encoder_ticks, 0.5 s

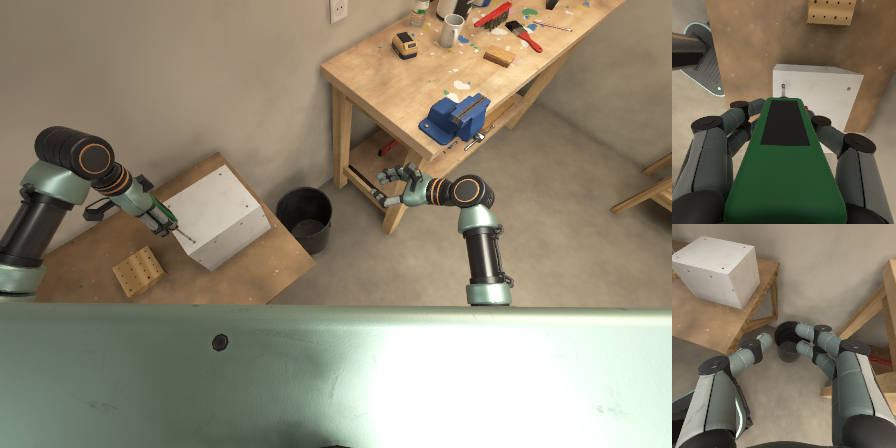R joints -2 7 101 55 -68 23, 514 -109 278, 45 70 -56, 87 -49 8, 26, tips 0 -22 146, 12 21 147, -12 22 147. L joints -3 50 114 52 -102 -120, 397 407 314, 1 -1 -100, 75 66 0, 35, tips 0 26 145, 12 -26 146, -12 -26 146. Torso joints 918. Base. Camera 114 2 897, 42 0 -91, 1 -100 0
2030,2129,3195,2675,1273,2306,26,0,-22,146,12,21,147,-12,22,147,2016,2621,3343,2640,890,682,35,0,26,145,12,-26,146,-12,-26,146,918,0,0,2048

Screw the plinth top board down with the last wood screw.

2030,2129,3195,2674,1273,2305,27,0,-22,146,12,21,147,-12,21,147,2013,2600,3334,2614,890,668,20,0,-17,120,12,9,131,-12,8,131,918,0,0,2048
